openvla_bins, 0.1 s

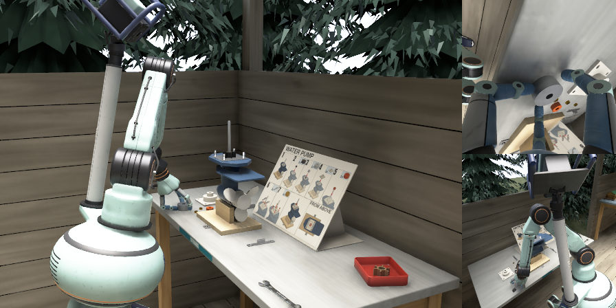R -203 215 1905, 41 83 36, 80 -52 29, 60, tips 0 -17 133, 42 25 146, -42 24 147. Base. Camera 1313, 0 -98 -20

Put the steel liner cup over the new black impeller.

128 128 128 128 128 128 93 128 128 128 129 128 129 127 129 129 128 128 128
